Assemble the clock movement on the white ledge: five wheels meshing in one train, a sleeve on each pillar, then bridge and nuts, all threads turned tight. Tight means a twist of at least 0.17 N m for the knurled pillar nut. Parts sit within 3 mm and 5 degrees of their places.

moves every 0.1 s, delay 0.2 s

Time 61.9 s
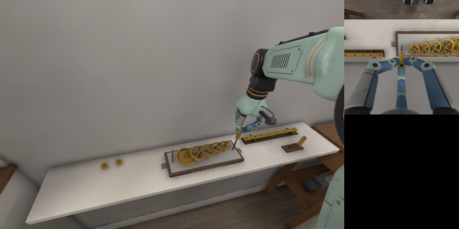C539 R565603353500600502404499529010t500487646i512506646m489506647e550518269

R499525500
R500524500
R500522500
R500520500
R500514500
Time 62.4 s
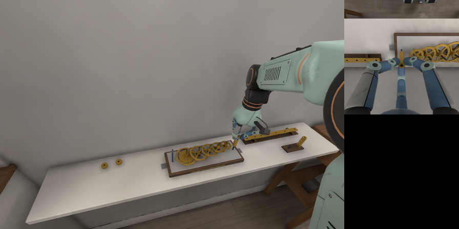C539 R565615353500600502404499529010t500487646i512506646m489506647e550520273

R500508500
R500504500
hold
R500502500
hold
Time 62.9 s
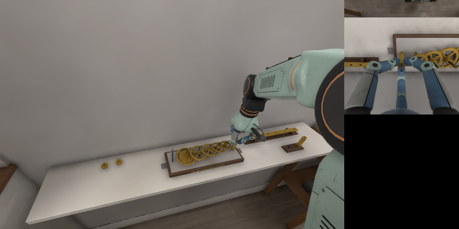C539 R565620353500600503404499529011t500487646i512507646m489506646e550520275

Rt500508496i491496495m511494494
Rt500503499i497499499m504498498
Rt500499500i501500500m499500500
Rt500497500i503501500m497501500
Rt500495500i504502500m496502500
Rt500485500i512508500m487508500
Rt500487500i511507500
Rt500491500i508505500m492506500
Rt500498500m497502500
